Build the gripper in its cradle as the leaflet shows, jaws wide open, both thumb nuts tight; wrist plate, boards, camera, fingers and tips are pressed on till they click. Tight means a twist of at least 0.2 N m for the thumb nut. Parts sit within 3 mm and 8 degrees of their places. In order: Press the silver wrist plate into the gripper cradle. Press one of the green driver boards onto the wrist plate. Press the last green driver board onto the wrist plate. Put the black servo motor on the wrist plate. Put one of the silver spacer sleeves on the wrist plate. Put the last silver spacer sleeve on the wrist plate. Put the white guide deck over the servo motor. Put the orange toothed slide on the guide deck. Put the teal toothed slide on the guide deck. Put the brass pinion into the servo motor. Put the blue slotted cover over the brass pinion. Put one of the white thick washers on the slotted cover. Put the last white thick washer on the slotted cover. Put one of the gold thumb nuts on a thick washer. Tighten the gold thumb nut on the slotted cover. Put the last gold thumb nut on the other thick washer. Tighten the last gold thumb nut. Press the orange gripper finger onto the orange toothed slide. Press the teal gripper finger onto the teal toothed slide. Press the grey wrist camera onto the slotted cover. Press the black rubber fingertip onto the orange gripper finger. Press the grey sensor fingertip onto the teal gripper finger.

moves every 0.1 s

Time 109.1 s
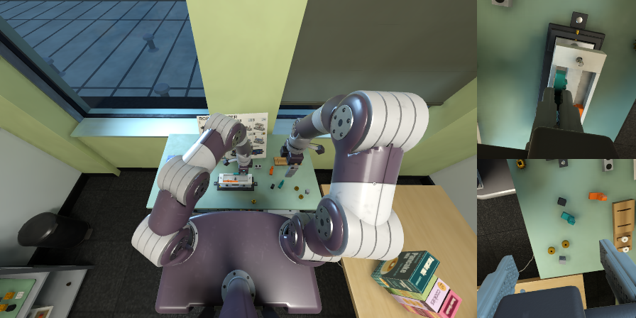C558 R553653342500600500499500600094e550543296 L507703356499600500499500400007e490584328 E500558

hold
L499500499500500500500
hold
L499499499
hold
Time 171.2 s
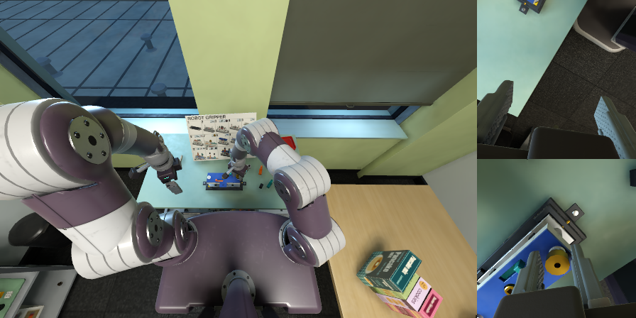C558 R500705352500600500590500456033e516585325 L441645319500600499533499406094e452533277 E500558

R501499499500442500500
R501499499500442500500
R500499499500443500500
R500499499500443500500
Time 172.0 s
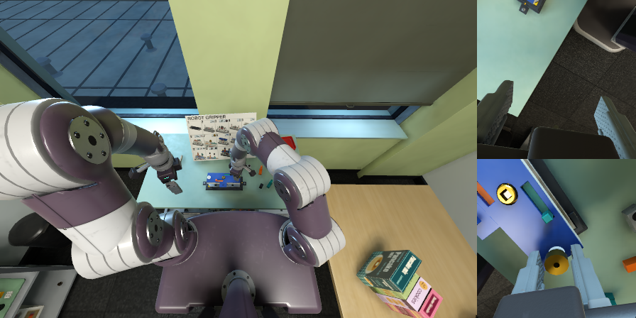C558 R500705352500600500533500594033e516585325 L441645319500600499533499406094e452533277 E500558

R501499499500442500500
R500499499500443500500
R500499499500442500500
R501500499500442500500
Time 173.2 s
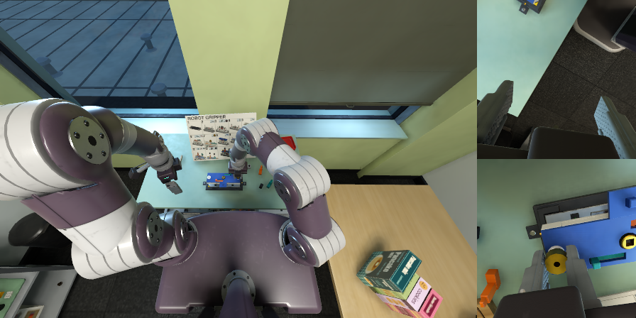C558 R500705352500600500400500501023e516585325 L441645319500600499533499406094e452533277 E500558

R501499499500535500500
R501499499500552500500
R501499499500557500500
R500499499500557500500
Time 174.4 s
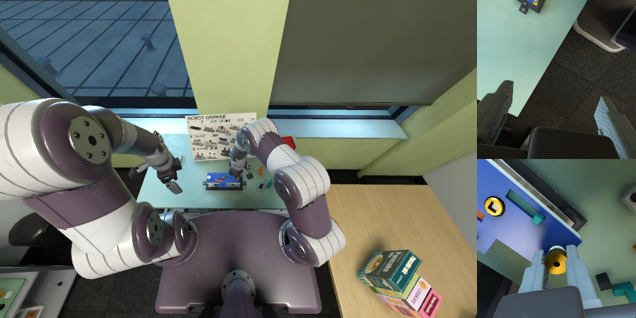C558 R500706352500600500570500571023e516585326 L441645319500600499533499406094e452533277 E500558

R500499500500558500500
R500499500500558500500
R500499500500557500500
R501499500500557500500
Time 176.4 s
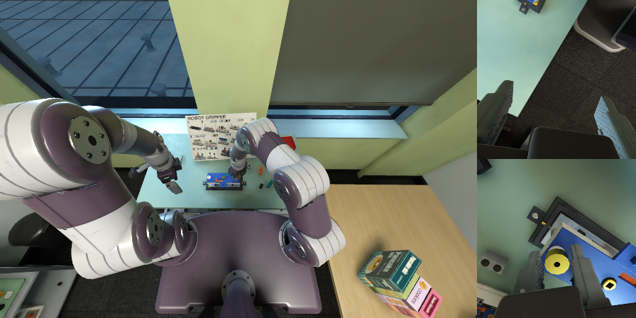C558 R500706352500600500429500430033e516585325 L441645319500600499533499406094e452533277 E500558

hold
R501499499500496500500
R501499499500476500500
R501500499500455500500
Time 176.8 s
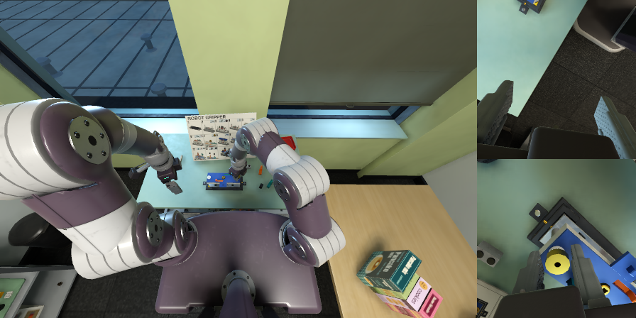C558 R500706352500600500447500415033e516585326 L441645319500600499533499406094e452533277 E500558

R500500499500445500500
R500499499500443500500
R501499499500442500500
R501499499500443500500
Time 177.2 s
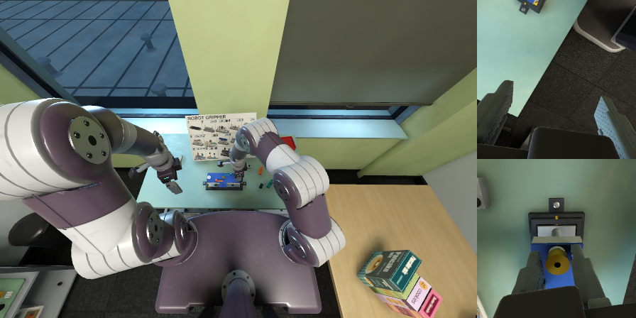C558 R500706352500600500527500404033e516586326 L441645319500600499533499406094e452533277 E500558

R501499499500443501500
R500499499500442501500
R501499499500442500500
R501499499500443500500
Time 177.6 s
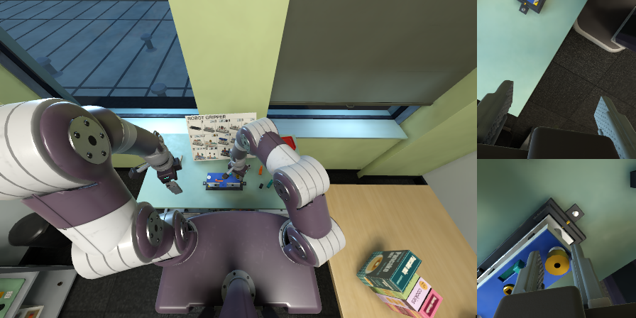C558 R500706352500600500590500457033e516585326 L441645319500600499533499406094e452533277 E500558

R501499499500443500500
R500499499500443500500
R500499499500442500500
R501499499500442500500
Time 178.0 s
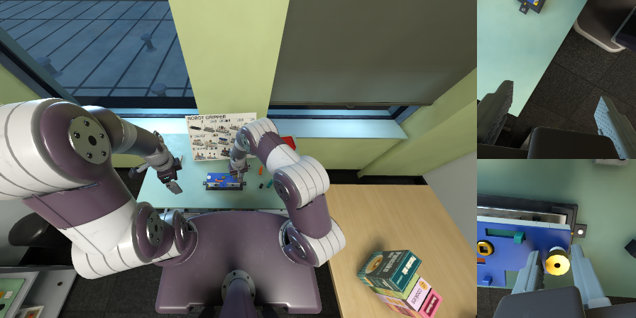C558 R500706352500600499592500539033e516585326 L441645319500600499533499406094e452533277 E500558

R501499499500442500500
R501499499500442500500
R500499499500443500500
R501499499500443500500
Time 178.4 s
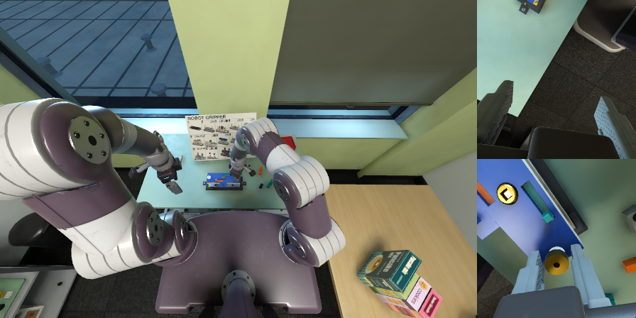C558 R500706352500600499532501595033e516586326 L441645319500600499533499406094e452533277 E500558

R501500499501443500500
R501500499501442501500
R500499499500442500500
R501498499500442500500
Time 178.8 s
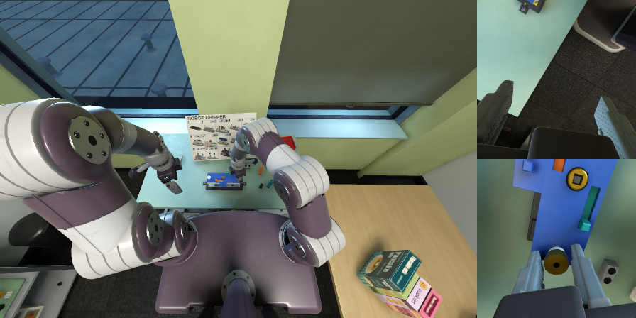C558 R500706352500600499451501587033e516586326 L441645319500600499533499406094e452533277 E500558

R501499499500443500500
R501499499500442500500
R500499499500442500500
R500499499500446501467
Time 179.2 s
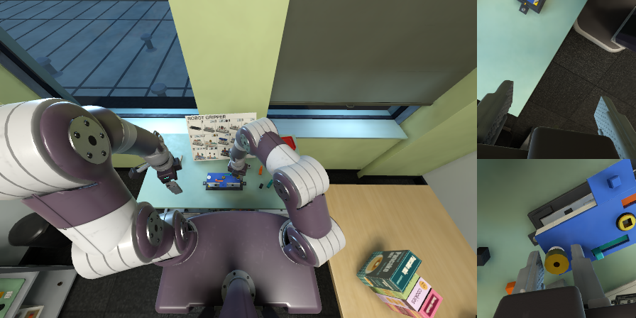C558 R500706352500600499402501521033e516585326 L441645319500600499533499406094e452533277 E500558

R501500499500466501500
hold
hold
R501499499501504500500
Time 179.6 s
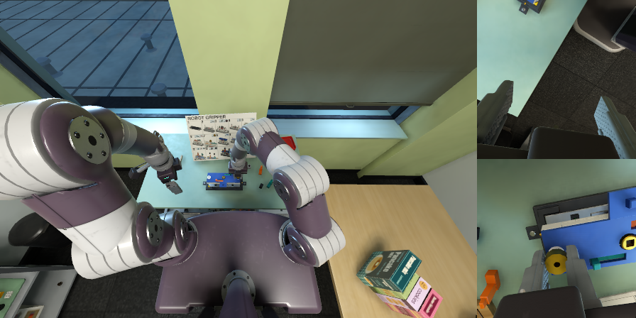C558 R500706352500600499400500501023e516586326 L441645319500600499533499406094e452533277 E500558

R501499499501524500500
R501500499500545500500
R501499499500556500500
R500499499500558500500
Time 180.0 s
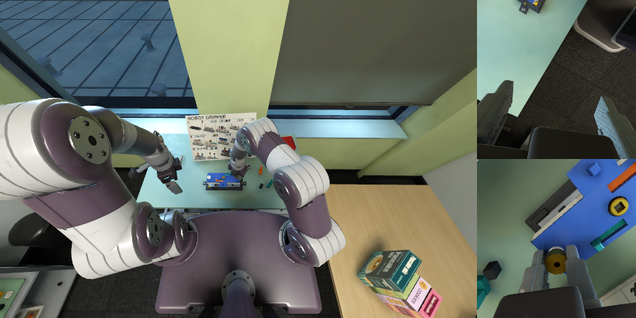C558 R500706352500600500421500561023e516585326 L441645319500600499533499406094e452533277 E500558

R500499499500558500500
R500500499500557500500
R500500499500558500500
R500500500500558500500
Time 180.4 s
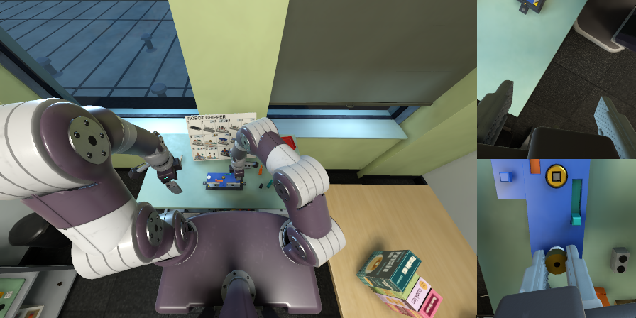C558 R500706352500600500493500600023e516585326 L441645319500600499533499406094e452533277 E500558

R500500500500558500500
R500499500500557500500
R500499500500557500500
R500500500500557500500
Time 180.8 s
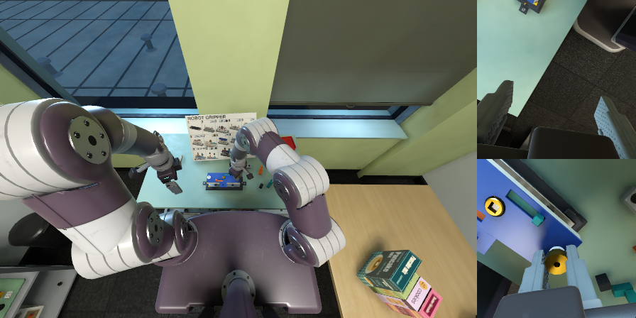C558 R500706352500600500570500572023e516585326 L441645319500600499533499406094e452533277 E500558

R500500500500558500500
R500500500500558500500
R501500500499558500500
R501499500499558500500
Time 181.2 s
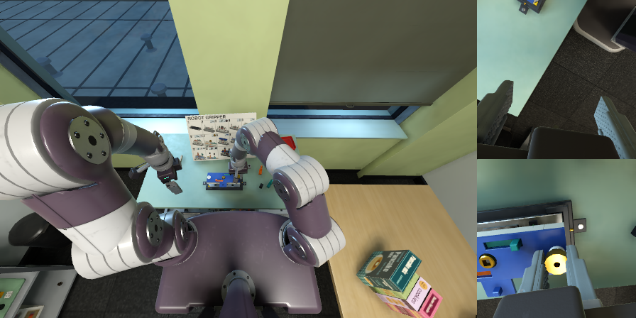C558 R500706352500600499600500495023e516585326 L441645319500600499533499406094e452533277 E500558

R501499500500558500500
R501500500500558500500
R501500500500558500500
R501500500500557500500
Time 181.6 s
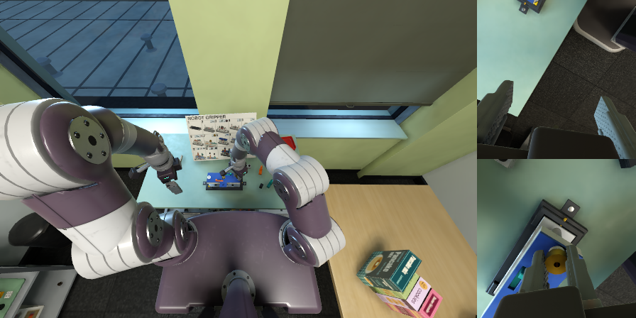C558 R500706352500600500562500422023e516585326 L441645319500600499533499406094e452533277 E500558

R501499500500558500500
R501499500500558500500
R501499500500558500500
R501499500500557500500
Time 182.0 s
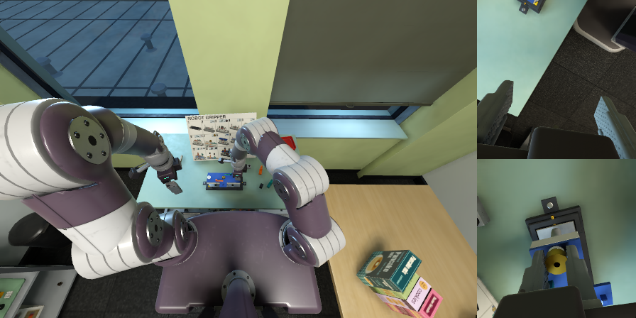C558 R500706352500600500483500401023e516585326 L441645319500600499533499406094e452533277 E500558

R501500500499558500500
R501500499499554500500
R501499499500534500500
R501499499500513500500
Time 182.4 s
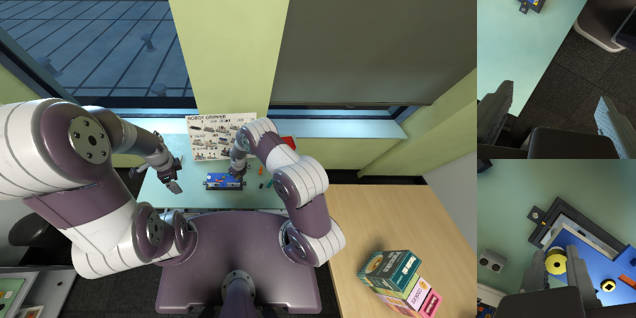C558 R500706352500600500429500430023e516585326 L441645319500600499533499406094e452533277 E500558

hold
hold
R501499499500500500510
hold
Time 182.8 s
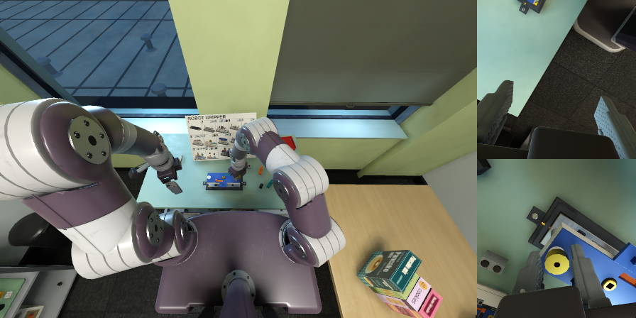C558 R500706352500600500428500430033e516585326 L441645319500600499533499406094e452533277 E500558

hold
hold
R500500499500496500500
R500500499500476500500
R501499499500455500500
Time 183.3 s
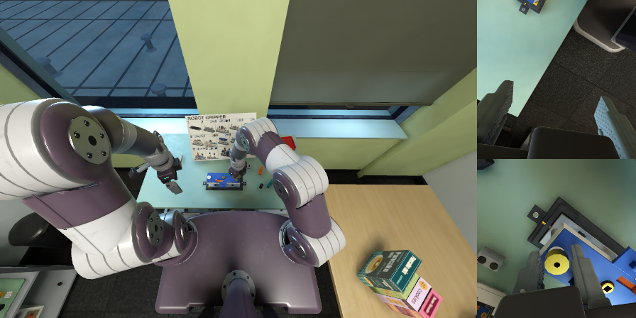C558 R500706352500600500439500421033e516586326 L441645319500600499533499406094e452533277 E500558

R501499499500445500500
R501499499500443500500
R501499499500442500500
R501499499500443501500
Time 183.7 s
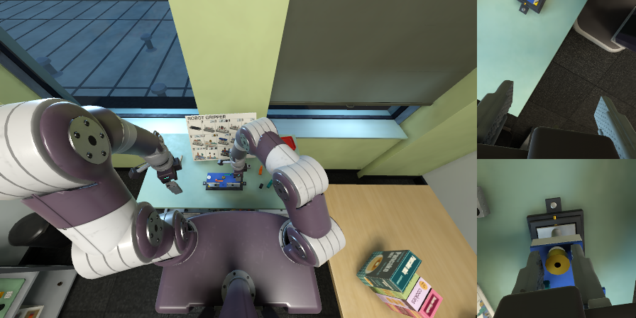C558 R500706352500600500517500401033e516586326 L441645319500600499533499406094e452533277 E500558

R501499499500442501500
R501499499500442500500
R500499499500442500500
R500499499500442500500
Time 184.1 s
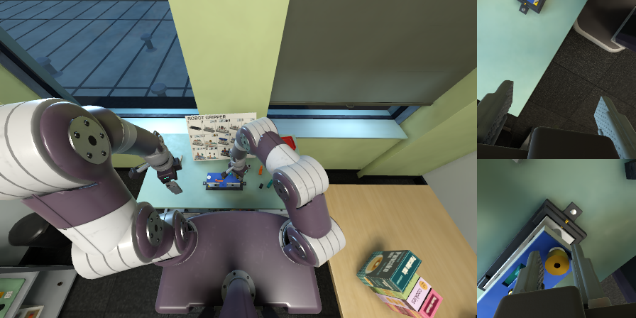C558 R500706352500600500585500447033e516585326 L441645319500600499533499406094e452533277 E500558

R501499499500443500500
R501499499500443500500
R501499499500442500500
R500500499500442500500
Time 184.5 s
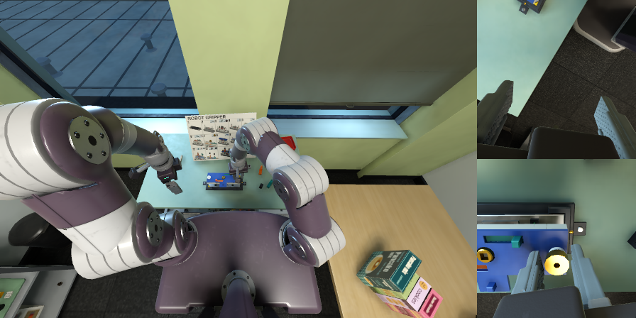C558 R500706352500600500596500529033e516585326 L441645319500600499533499406094e452533277 E500558

R500500499500442500500
R501499499500443500500
R501499499500442500500
R501499499500442500500
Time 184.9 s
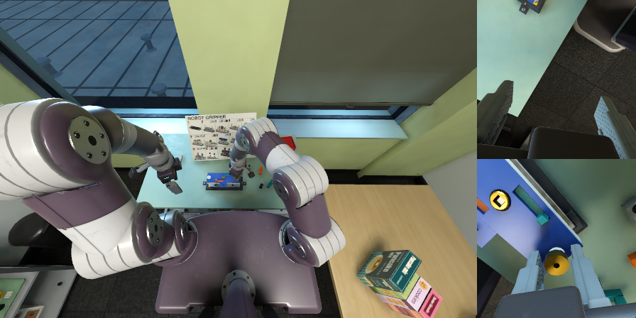C558 R500706352500600499542500591033e516586326 L441645319500600499533499406094e452533277 E500558

R501499499500443500500
R501499499500442501500
R501499499500443501500
R501499499501442500500
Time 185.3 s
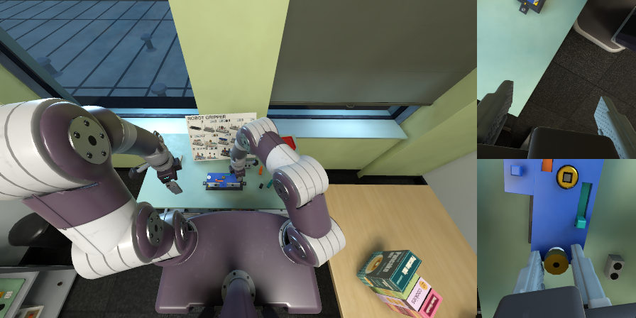C558 R500706352500600499460501592033e516586326 L441645319500600499533499406094e452533277 E500558

R500499499501442500500
R500499499500443500500
R501499499500442500500
R501499499500447500467
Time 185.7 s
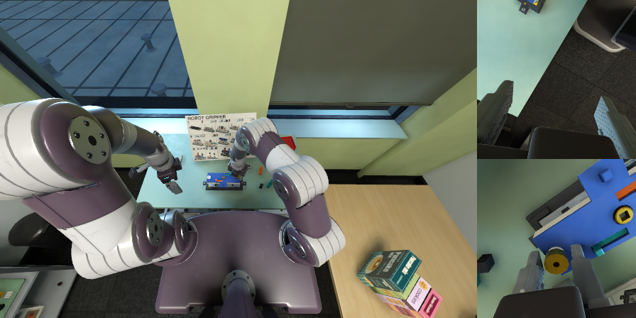C558 R500706352500600499405500530033e516586326 L441645319500600499533499406094e452533277 E500558

R501499499500467500500
R500499499500487501500
hold
R501499499500504500500
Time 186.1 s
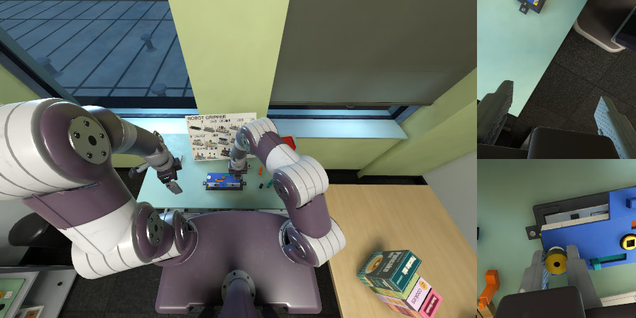C558 R500706352500600499400500501024e516586326 L441645319500600499533499406094e452533277 E500558

R501499499501524500500
R501500499500545500500
R501500499500555500500
R500500499500558500500
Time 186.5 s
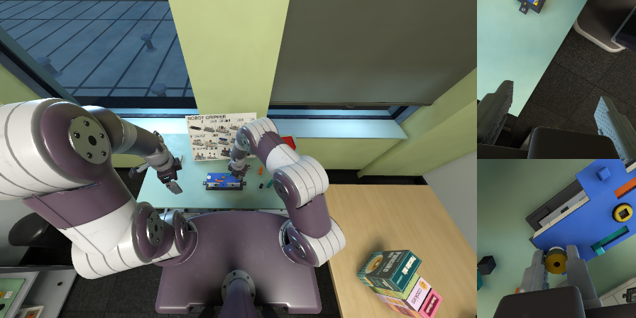C558 R500706352500600499415500552024e516586326 L441645319500600499533499406094e452533277 E500558

R500500499500557500500
R500500499500557500500
R500500499500557500500
R500500499500558500500
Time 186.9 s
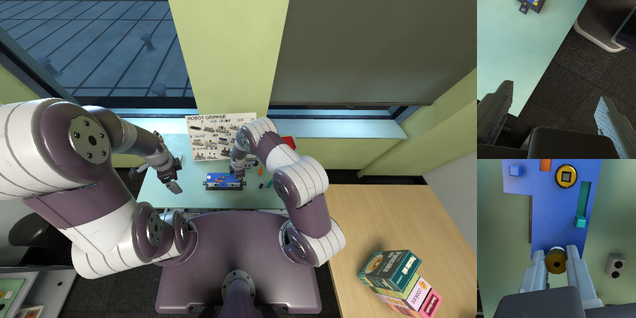C558 R500706352500600500482500598024e516585326 L441645319500600499533499406094e452533277 E500558

R500500499500558500500
R500500500500557500500
R500500500500557500500
R500499500500558500500
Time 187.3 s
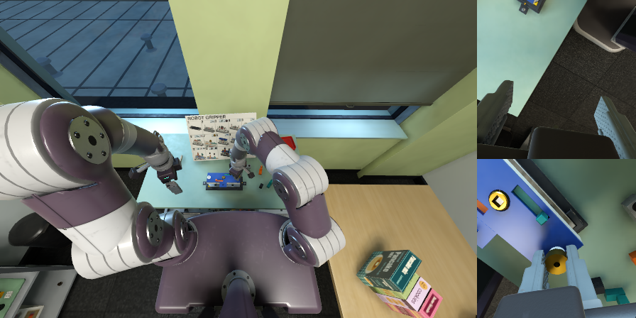C558 R500706352500600500562500578023e516585326 L441645319500600499533499406094e452533277 E500558

R500500500500557500500
R500500500500558500500
R500500500500558500500
R501499500500557500500
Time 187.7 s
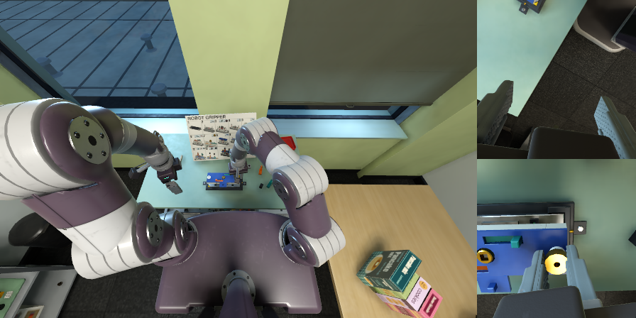C558 R500706352500600500600500506023e516586326 L441645319500600499533499406094e452533277 E500558

R501499500500558500500
R501499500500558500500
R501500500500557500500
R501500500500557500500
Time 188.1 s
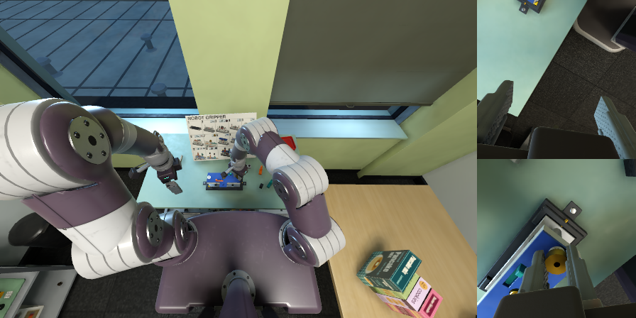C558 R500706352500600500571500429023e516586326 L441645319500600499533499406094e452533277 E500558

R501499500500558500500
R501499500500558500500
R501499500500558500500
R501499499500557500500
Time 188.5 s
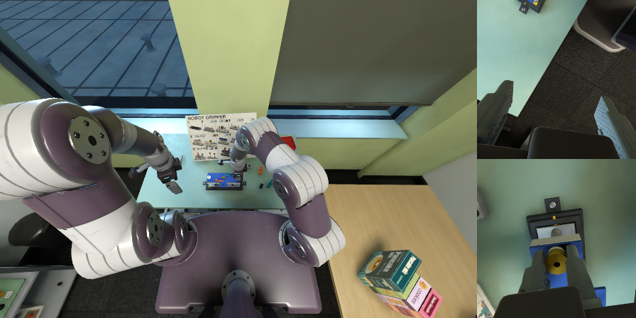C558 R500706352500600500494500400023e516585326 L441645319500600499533499406094e452533277 E500558

R501500499500558500500
R501500499500553500500
R501499499500535500500
hold
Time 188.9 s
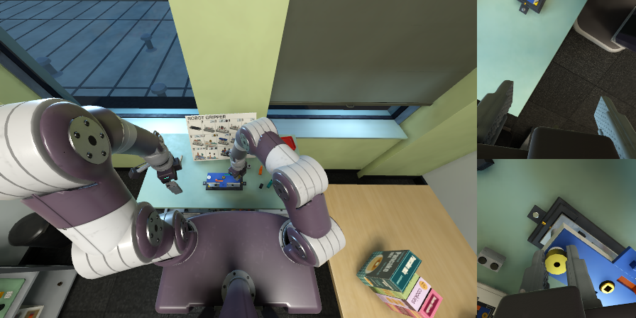C558 R500706352500600500430500429023e516586326 L441645319500600499533499406094e452533277 E500558

hold
hold
R501499499500500500510
hold
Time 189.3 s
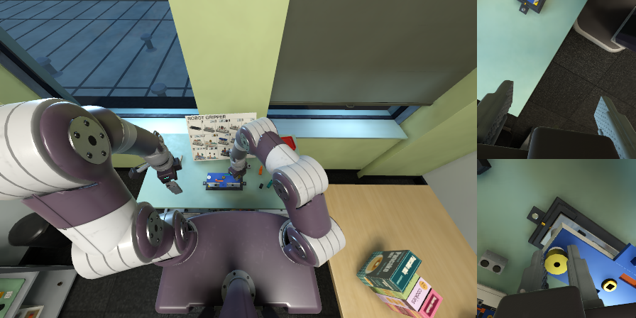C558 R500706352500600500429500430033e516586326 L441645319500600499533499406094e452533277 E500558

hold
hold
R501500499500487500500
R501500499500464500500
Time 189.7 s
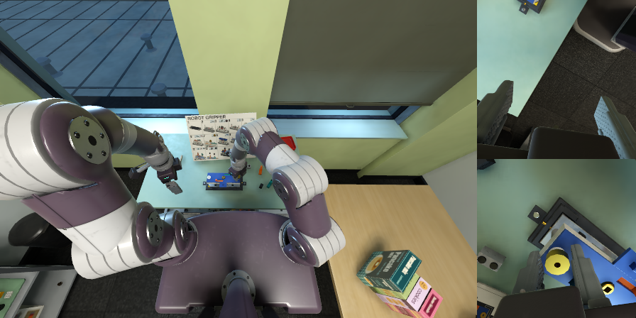C558 R500706352500600500439500421033e516586326 L441645319500600499533499406094e452533277 E500558

R500499499500447500500
R500499499500441500500
R501499499500440500500
R501499499500441501500
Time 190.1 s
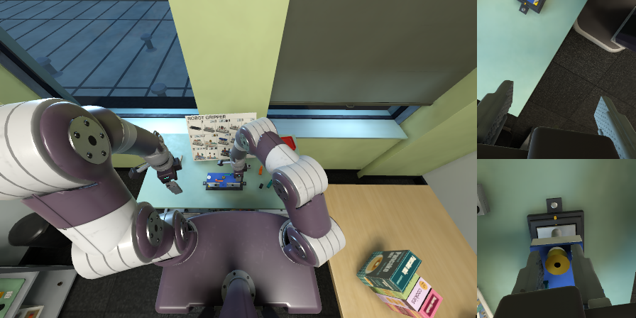C558 R500706352500600500520500402033e515586326 L441645319500600499533499406094e452533277 E500558

R501499499500441501500
R501499499500441500500
R501499499500440500500
R500499499500441500500
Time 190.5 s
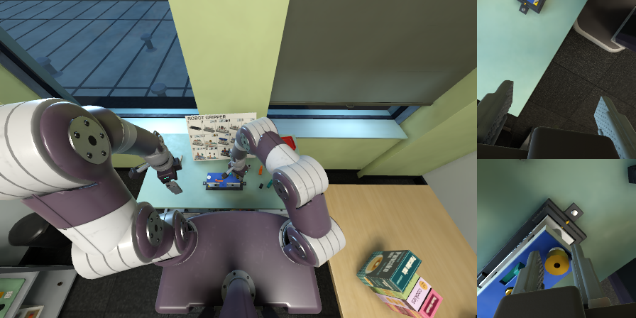C558 R500706352500600500588500452033e516586326 L441645319500600499533499406094e452533277 E500558

R500499499500441500500
R501499499500441500500
R501499499500440500500
R501500499500440500500
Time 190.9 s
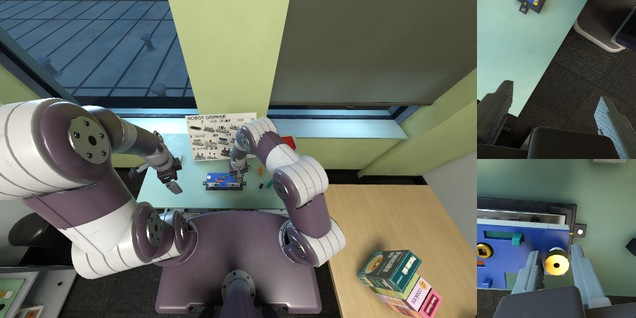C558 R500706352500600500593500536033e516586326 L441645319500600499533499406094e452533277 E500558

R500500499500440500500
R501499499500440500500
R501499499500441500500
R501499499500440500500
